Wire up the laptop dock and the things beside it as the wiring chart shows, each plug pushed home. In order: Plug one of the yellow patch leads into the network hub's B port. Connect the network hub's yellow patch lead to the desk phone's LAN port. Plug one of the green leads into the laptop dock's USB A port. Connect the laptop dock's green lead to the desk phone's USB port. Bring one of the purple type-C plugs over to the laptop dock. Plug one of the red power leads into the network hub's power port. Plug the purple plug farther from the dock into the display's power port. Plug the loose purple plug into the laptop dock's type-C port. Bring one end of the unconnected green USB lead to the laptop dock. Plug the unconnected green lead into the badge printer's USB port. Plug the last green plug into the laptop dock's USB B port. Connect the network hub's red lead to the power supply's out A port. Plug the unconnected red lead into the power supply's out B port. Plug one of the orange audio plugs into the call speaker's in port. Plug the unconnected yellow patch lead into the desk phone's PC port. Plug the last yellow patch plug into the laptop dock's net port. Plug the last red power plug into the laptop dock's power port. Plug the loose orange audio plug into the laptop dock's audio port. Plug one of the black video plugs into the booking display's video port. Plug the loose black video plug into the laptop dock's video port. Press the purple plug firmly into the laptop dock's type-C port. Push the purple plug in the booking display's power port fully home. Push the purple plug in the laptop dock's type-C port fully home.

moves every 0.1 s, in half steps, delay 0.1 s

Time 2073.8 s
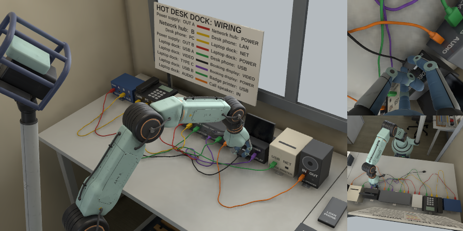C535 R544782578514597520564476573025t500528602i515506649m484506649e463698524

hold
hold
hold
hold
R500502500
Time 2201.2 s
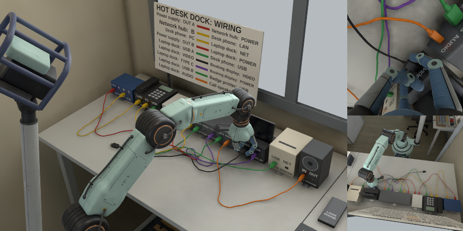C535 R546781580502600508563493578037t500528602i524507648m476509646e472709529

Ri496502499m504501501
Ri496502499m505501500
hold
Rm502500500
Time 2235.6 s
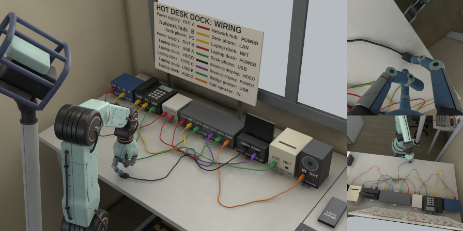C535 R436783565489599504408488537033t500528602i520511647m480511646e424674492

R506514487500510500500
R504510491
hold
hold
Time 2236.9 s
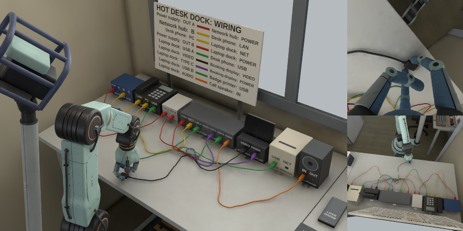C535 R437789563489599505410488542033t500528602i520511647m480511646e424674493

R500508500
R500500500
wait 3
Ri501501500
hold
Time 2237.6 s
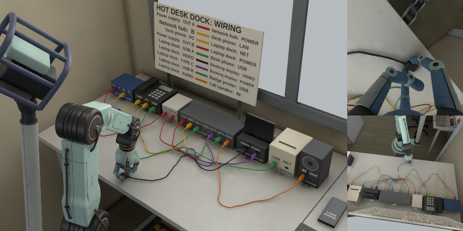C535 R437789563489599505410488542033t500528602i519511647m480511646e424675494

hold
R500498500i501500501
hold
hold
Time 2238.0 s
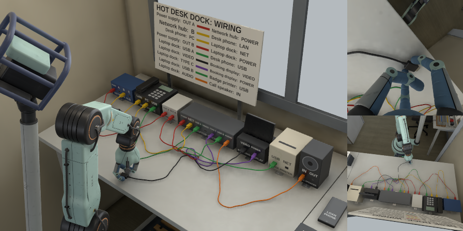C535 R437789563489599505410488542034t500528602i520512647m480511646e424675494

Ri499500499
hold
hold
Ri492495500m508496500
hold
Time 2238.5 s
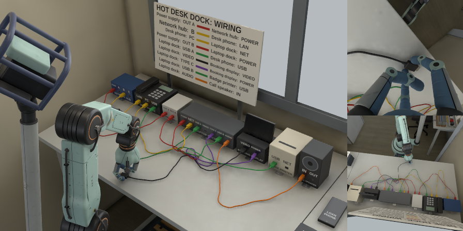C535 R437789563489599505410488542033t500528602i520512646m480511646e424675494

Rm507496500
R500500500i490495499m510495499
Ri486493497m514494497
Ri482492494m518493494
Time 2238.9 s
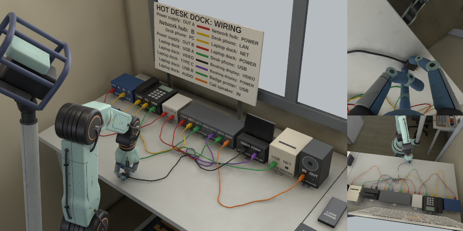C535 R437789563489599505410488542027t500528602i517508648m484508648e424674493

Ri479492490m521493490
Ri477494488m522495489
Ri478498489m521499490
hold
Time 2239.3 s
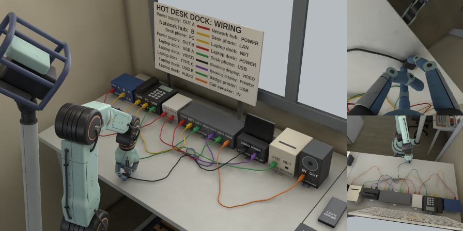C535 R437789563489599505410488542024t500528602i515505649m484505649e424674493

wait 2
R500498500
R500492500
R500490500
R500490500
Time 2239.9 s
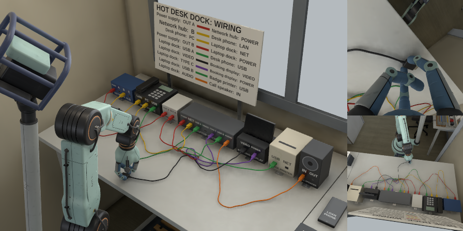C535 R437788563489599505410488542025t500528602i515505648m484506649e424674493

R500494500
hold
hold
hold
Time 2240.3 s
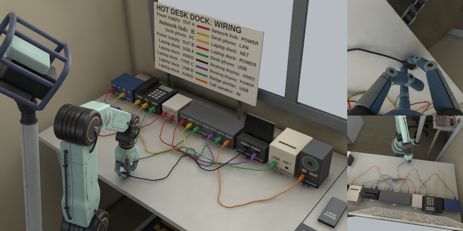C535 R437787563489599505410488542025t500528602i515505648m484506649e423674492

hold
R502498503500508500500
R506496506500516500500
R508498507500518500500
R509498508501518502500
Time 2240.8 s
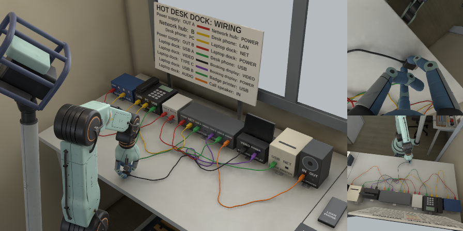C535 R438786564489599506413488547025t500528602i515505648m484506649e423674492

R508498509503520501500
R509498508502522499500
R509496508500524500500
R511496510500524500500
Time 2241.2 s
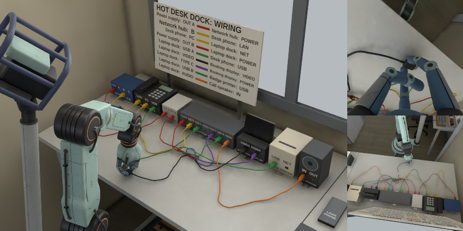C535 R440786565490599508421487560025t500528602i515505648m484506649e423674493

R511498510500524500500
R511498510500524500500
R512498509500526500500
R512498509500528500500
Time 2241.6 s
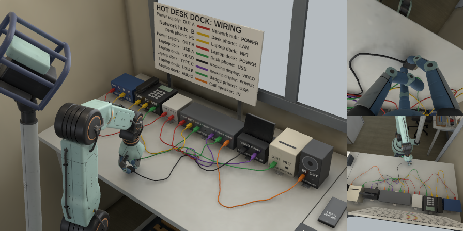C535 R442785568492599510434487574025t500528602i515505648m484506649e424674494

R512498509500528500500
R513498511500528500500
R515500510500528500500
R515500510500530500500
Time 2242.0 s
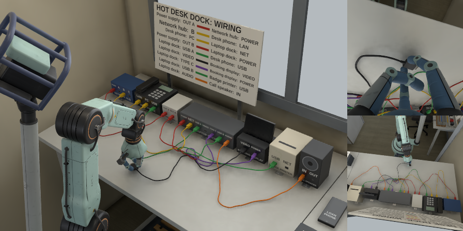C535 R445785570494599511451487586025t500528602i515505648m484506649e424675495

R514500508500530500500
R514500508500530500500
R517500509500530500500
R517500509500530500500
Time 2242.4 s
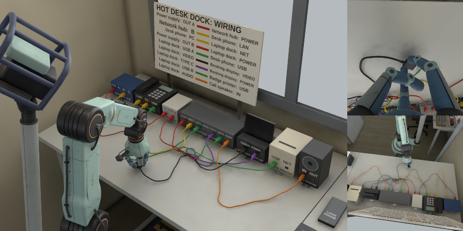C535 R448785572496599512472487595025t500528602i515505648m484506649e425675497

R516500507500530500500
R516500507500530500500
R516500507500530500500
R517500509500530500500
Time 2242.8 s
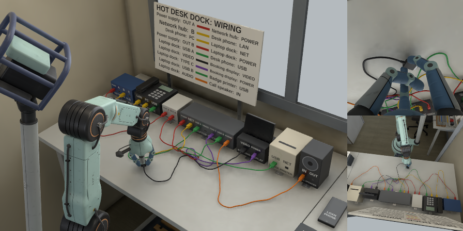C535 R452785574499599512495488599025t500528602i515505648m484506649e425675498

R518500508500530500500
R517500506500530500500
R517500506502530499500
R517500506502530499500
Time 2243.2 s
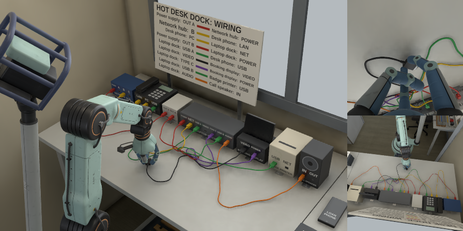C535 R456785575501599512518488598025t500528602i515505648m484506649e426676500

R517500506500528500500
R517500506500528500500
R517500506500528500500
R517500506500526500500
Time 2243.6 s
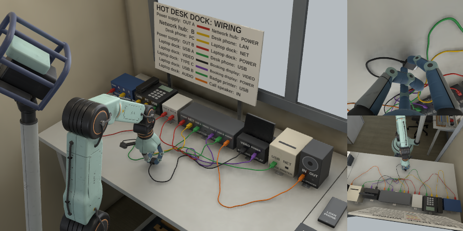C535 R460785576504599512539487591025t500528602i515505648m484506649e427676502

R516502504500526500500
R516502504500526500500
R516502504500524500500
R516502504500522500500
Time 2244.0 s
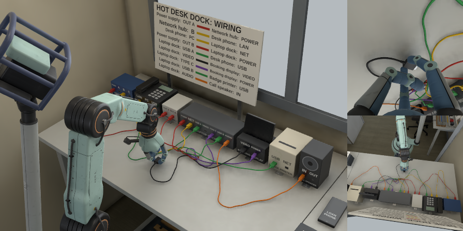C535 R464785577506599511557488581025t500528602i515505648m484506649e428677505

R516502504500522500500
R515500503500522500500
R514500504500520500500
R514502504500518500500
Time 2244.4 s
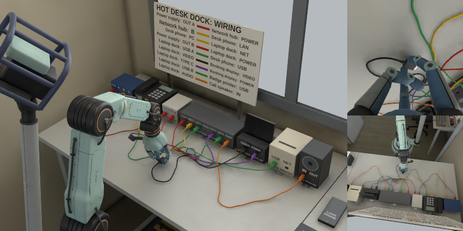C535 R467785578508599509570488570025t500528602i515505648m484506649e429677507

R514502504500518500500
R513502502500516500500
hold
hold
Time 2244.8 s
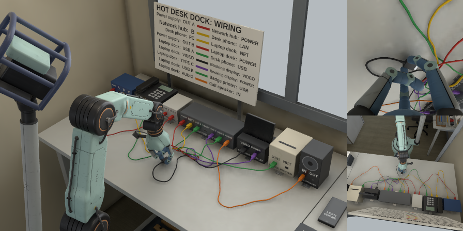C535 R470786579509599508579488561025t500528602i515505648m484506649e430678509

hold
hold
hold
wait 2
R500502500
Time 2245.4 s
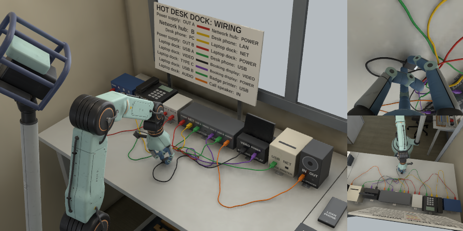C535 R470786579509599508579488560025t500528602i515505648m484506649e430678509

R500506500
R500510500
R500510500
R500510500
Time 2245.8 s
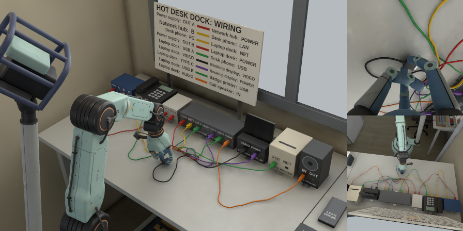C535 R470787579509599508579488560025t500528602i515505648m484506649e431678509

R500510500
R500508500
R500500500
hold
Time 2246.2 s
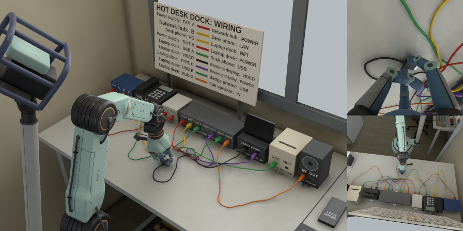C535 R470789579509599508579488560025t500528602i515505648m484506648e431679510

hold
hold
hold
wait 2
R500498500
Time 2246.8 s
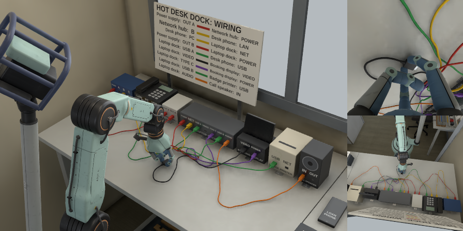C535 R470789579509599508579488560025t500528602i515505648m484506649e431679510

hold
R500498500
hold
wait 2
Ri504502500m496502500
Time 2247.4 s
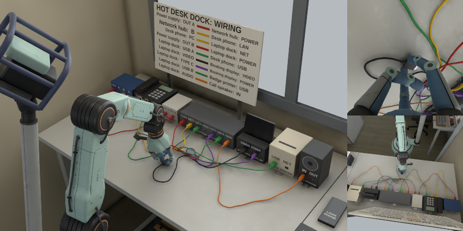C535 R470788579509599508579488560025t500528602i515505648m484506649e431679510

Ri507504500m493504500
Ri509505500m491505500
Ri506504500m494504500
Ri500502499m500501499
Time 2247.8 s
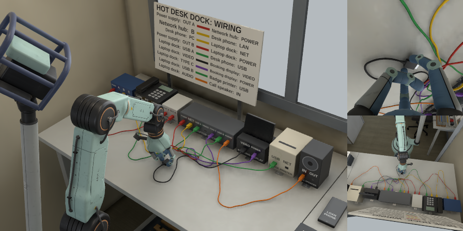C535 R470788579509599508579488560033t500528602i521509648m479509648e431679510

Ri497501499m503500499
Rm504500499
Ri498500499
hold
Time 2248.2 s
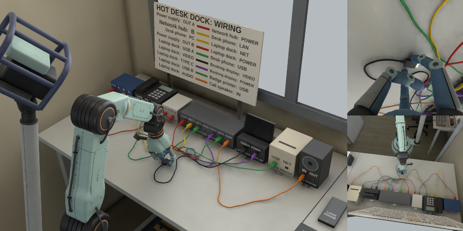C535 R470788579509599508579488560034t500528602i521511648m479511648e431679510

hold
hold
R501492502
R501484502
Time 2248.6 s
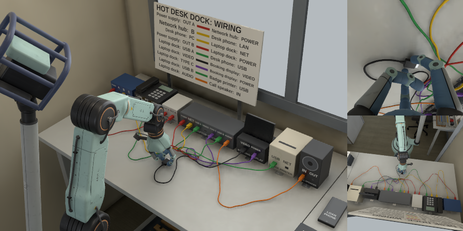C535 R470788579509599508579488560033t500528602i520511647m480511647e431679510

R504478502499502498500
R508474507m500500499
R509480508
R508490507i500501500
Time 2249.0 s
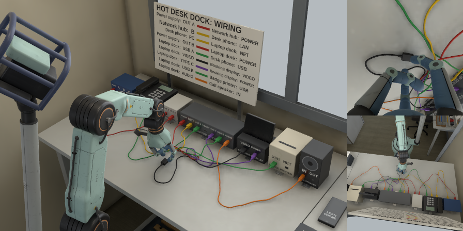C535 R472783580510599507580488559033t500528602i520511647m480511647e430678509

hold
hold
hold
hold
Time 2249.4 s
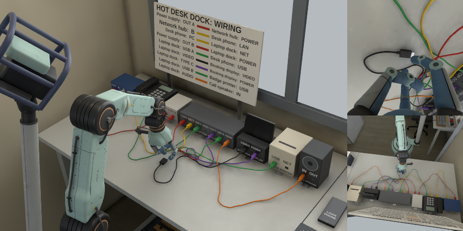C535 R472782580510599507579488559033t500528602i520511647m480511646e430678509

hold
hold
hold
hold
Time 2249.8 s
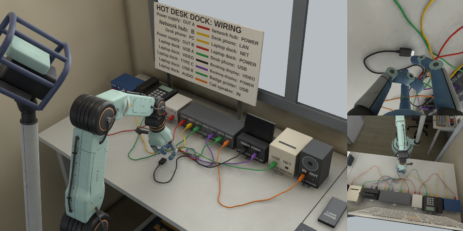C535 R472782580510599507579488559033t500528602i520511647m480511646e430678509

hold
hold
R496500500500488500500
R492498502500474500500
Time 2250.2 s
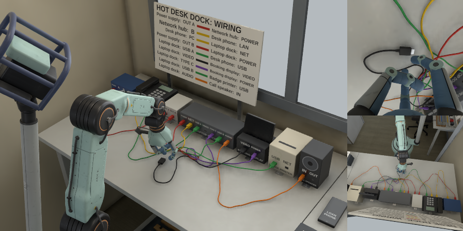C535 R472782580510599507579488560033t500528602i520512647m480511646e430678509

R489498502500460500500
R487500501500452500500
R489500502500462500500
R492500502500478500500
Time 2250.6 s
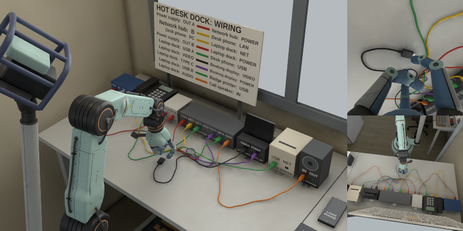C535 R470782581507599510557488581033t500528602i520512647m480511646e430678508

R494500501500490500500
hold
R500500500
hold
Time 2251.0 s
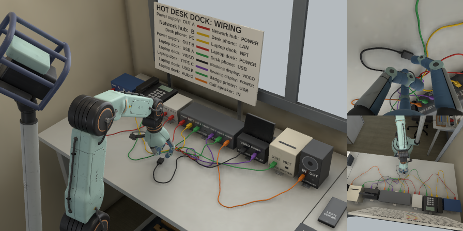C535 R469782581506599511551488585033t500528602i520512647m480511646e430678507

hold
hold
R494504497500498500500
R489510493500496500500
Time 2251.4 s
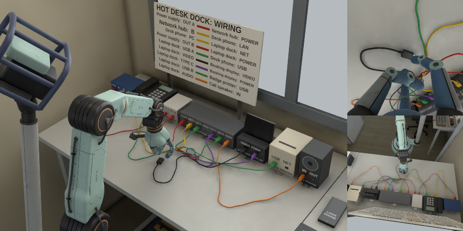C535 R469782581506599511551488585033t500528602i520512647m480511646e430678508

R488512491500494500500
R485512490500494500500
R486510492500494500500
R489508493
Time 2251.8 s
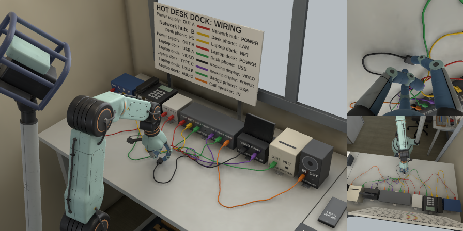C535 R466785579506599511548487587033t500528602i520512647m480511646e429677506

R493506495500498500500
hold
hold
hold
hold
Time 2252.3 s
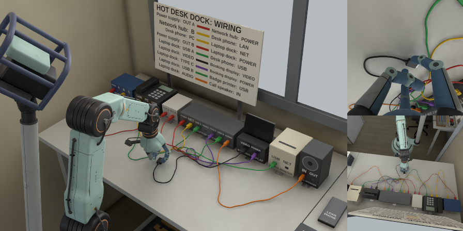C535 R464786578506599511546487588033t500528602i520512647m480511646e429677506

R500504500
R500508500498500501500
R502510499
R502510499
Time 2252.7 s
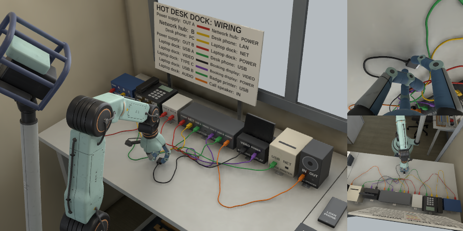C535 R464787578506599510546488588033t500528602i520512647m480511646e429677506

R500510500
R500510500
R500510500
R499510498
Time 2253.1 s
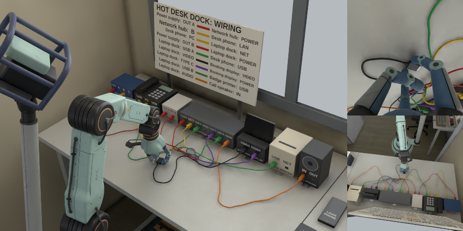C535 R464789578505599510546488588033t500528602i520512647m480511646e430678508

R500500500
Rm500501500
Ri500499500
hold
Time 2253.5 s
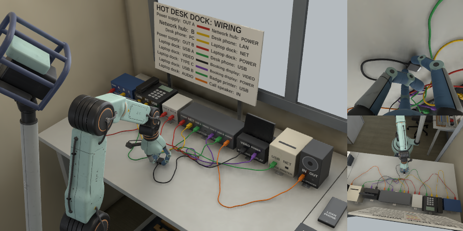C535 R464789578505599510546488588033t500528602i520512647m480511646e430678508

hold
hold
R499498498i499499500m500499500
hold
hold
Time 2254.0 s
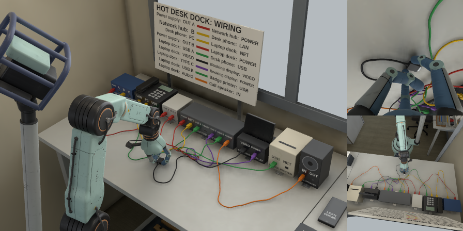C535 R464789578505599510546488588033t500528602i520511647m480512646e430678508

hold
Ri501501500
hold
hold
R499498503
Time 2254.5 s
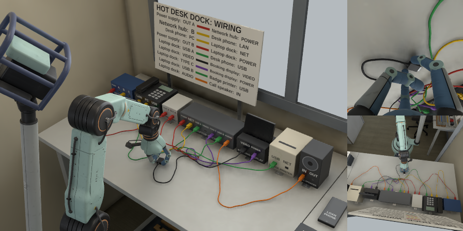C535 R464789578505599510546488588033t500528602i520511647m480511646e429678507

R499496503
R499498503
R498502501
R500504500
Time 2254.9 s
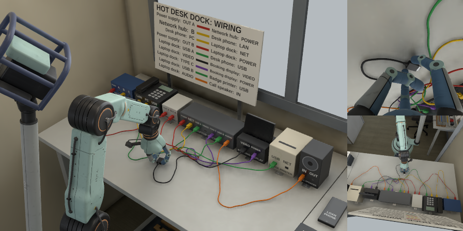C535 R464789579506599510546488588033t500528602i520512647m480511646e429678508

hold
hold
hold
hold
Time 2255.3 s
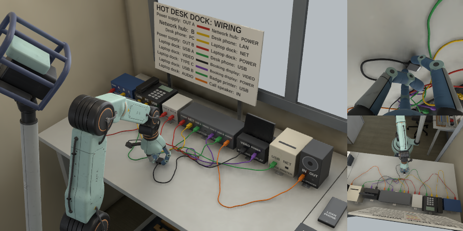C535 R464789579505599510546488588033t500528602i520512647m480511646e430678508

hold
hold
R500498500500496500500
R497496499500492500500
R497498499
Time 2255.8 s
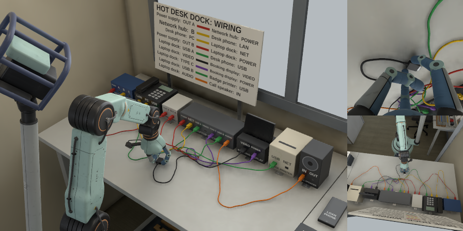C535 R464789579505599510545488588033t500528602i520512647m480511646e430678508

R500502500
hold
R500502500
hold
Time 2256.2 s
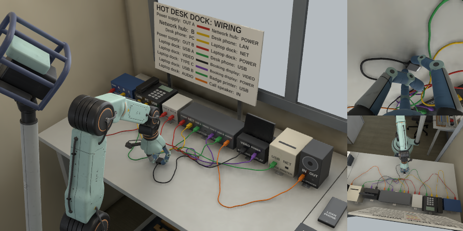C535 R464789579505599510543488589033t500528602i520512647m480511646e430678508

hold
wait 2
Ri492495500m508496500
hold
Ri493496500
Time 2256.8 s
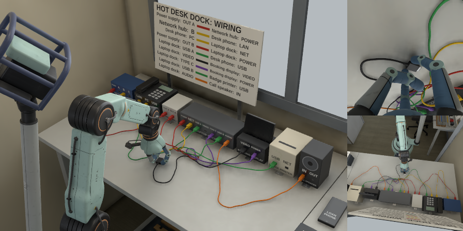C535 R464789579505599510543488589031t500528602i519511647m481510647e430678508

Ri490495499m509496499
Ri486494496m514494497
Ri482493494m518493495
Ri479493490m521493492
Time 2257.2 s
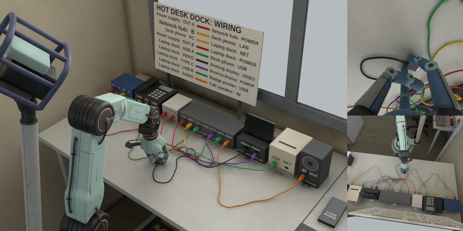C535 R464789579505599511543488589026t500528602i516507649m484507649e429678507

Ri478495488m524495488
Ri478498489m523498489
hold
hold
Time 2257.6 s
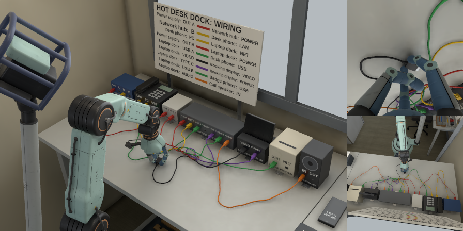C535 R464789579505599511543488589025t500528602i516505649m485506649e429678507

hold
R500498500
R500494500
R500490500
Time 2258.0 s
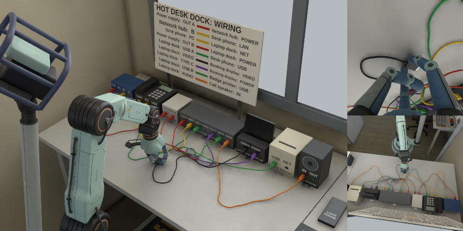C535 R464788579505599511543488589025t500528602i516506649m485506649e429678507

R500490500
R500492500
hold
hold
